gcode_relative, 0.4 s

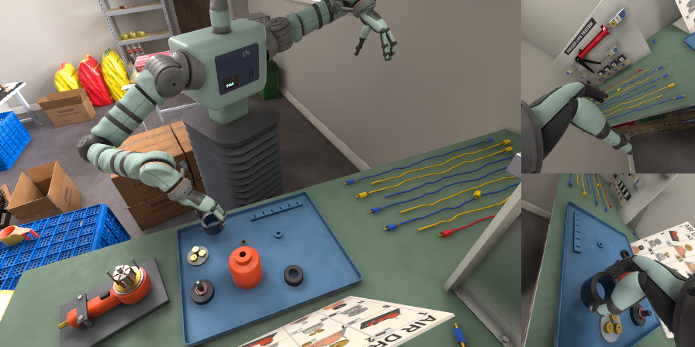R 378 -373 72, -1 3 -100, 91 42 0, 51, tips 13 8 105, 21 71 105, 5 72 105. L 455 233 363, 0 0 -100, -100 0 0, 81, tips 13 10 103, 18 -89 104, 3 -90 105. Base. Camera 846 -544 609, -61 47 -64, 67 73 -10

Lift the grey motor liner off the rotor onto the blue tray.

T1 G91 G1 X-0.4 Y0.4 Z-28.7 A0.0 B0.0 C0.0 S36.4
